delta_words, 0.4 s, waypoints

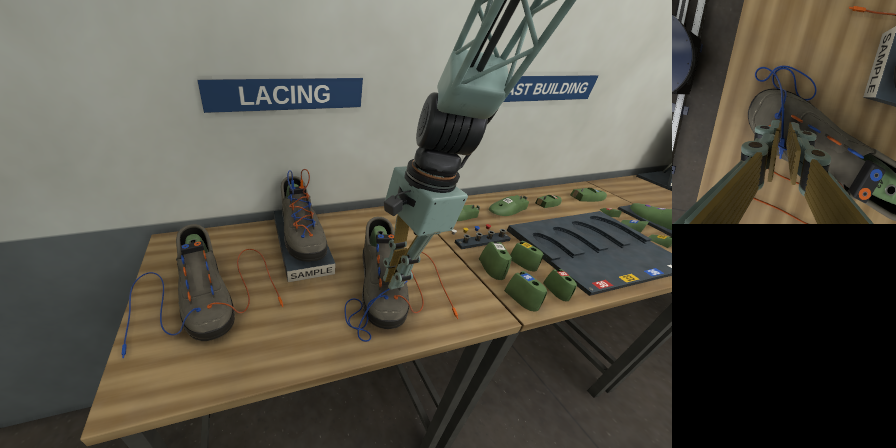R 147 472 492, -11 99 2, -39 -6 92, 11. Camera 585, 2 56 83, 100 -3 0

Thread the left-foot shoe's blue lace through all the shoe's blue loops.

R right 25 up 21 away 6 tipaway 3 cw 15 tipright 3 open 13
